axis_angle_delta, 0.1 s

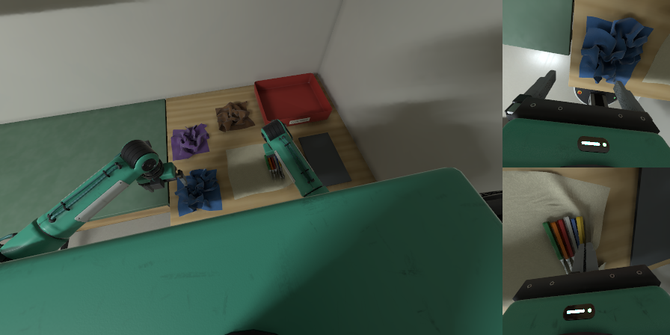R 532 -241 54, -1 -25 -97, 0 -97 25, 2. L 449 224 160, 0 1 -100, 0 -100 -1, 110. Base. Head -12 62. Camera 117 -13 832, 45 -10 -89, -21 -98 0

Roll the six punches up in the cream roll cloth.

right position: 0.0 0.0 -0.1; gripper: 0.4
base: 0.0 0.0 0.0
